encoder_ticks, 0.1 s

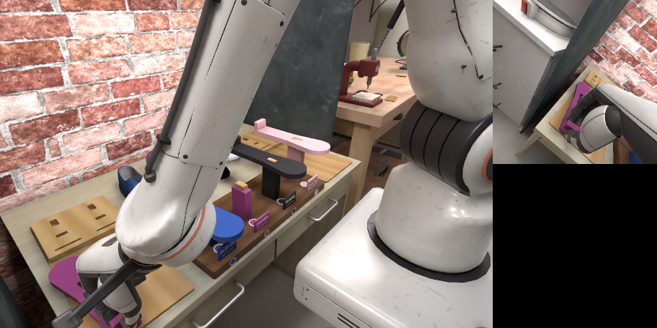R joints -59 24 132 -100 33 129, 389 370 39, 1 1 -100, 99 12 1, 12, tips 22 48 177, 33 82 178, 10 82 177, -14 60 80, -31 59 72. Torso joints 508. Base. Camera 28 453 495, 60 -64 -48, -73 -68 0
1377,2317,3548,907,2420,3520,12,22,48,177,33,82,178,10,82,177,-14,60,80,-31,59,72,508,0,0,2048

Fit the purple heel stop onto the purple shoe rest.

1377,2313,3549,917,2419,3509,16,22,47,176,33,85,178,10,85,177,-15,61,79,-30,59,73,508,0,0,2048
